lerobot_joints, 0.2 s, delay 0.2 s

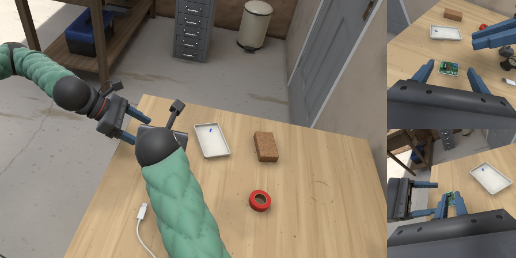R joints 92 48 -90 128 -115 43 40, 675 8 106, 42 67 -61, 81 -58 -9, 17. L joints 54 49 -57 140 -145 72 50, 647 74 60, 71 -44 -55, -52 -85 0, 80. Torso joints 472. Camera 413 -470 686, 42 57 -71, 86 -50 11
{"right_j1.pos": 91.7, "right_j2.pos": 47.8, "right_j3.pos": -89.8, "right_j4.pos": 128.3, "right_j5.pos": -114.5, "right_j6.pos": 43.1, "right_j7.pos": 39.7, "right_grip.pos": 16, "left_j1.pos": 54.2, "left_j2.pos": 48.6, "left_j3.pos": -57.1, "left_j4.pos": 139.7, "left_j5.pos": -145.4, "left_j6.pos": 71.8, "left_j7.pos": 49.8, "left_grip.pos": 73, "t1.pos": 471.8}

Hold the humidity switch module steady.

{"right_j1.pos": 97.0, "right_j2.pos": 45.8, "right_j3.pos": -98.2, "right_j4.pos": 125.9, "right_j5.pos": -114.3, "right_j6.pos": 39.2, "right_j7.pos": 36.0, "right_grip.pos": 16, "left_j1.pos": 54.4, "left_j2.pos": 48.6, "left_j3.pos": -57.0, "left_j4.pos": 139.7, "left_j5.pos": -145.2, "left_j6.pos": 71.9, "left_j7.pos": 49.8, "left_grip.pos": 73, "t1.pos": 470.9}
